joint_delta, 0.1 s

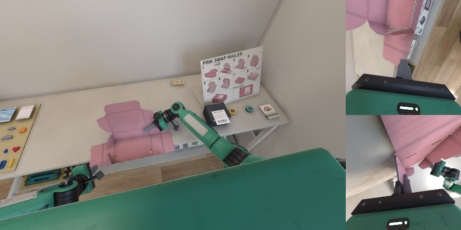R joints 23 9 -33 72 86 -71 115, 544 49 846, -13 91 -40, -95 0 31, 2. L joints 36 69 -99 125 -14 -54 14, 389 309 831, 64 -6 -77, -77 -6 -63, 0. Torso joints 768. Base. Head -12 55. Camera 124 -13 1548, 56 -12 -82, -21 -98 0

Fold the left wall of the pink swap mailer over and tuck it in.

R499499499498498502496498 L448497489486413468533500
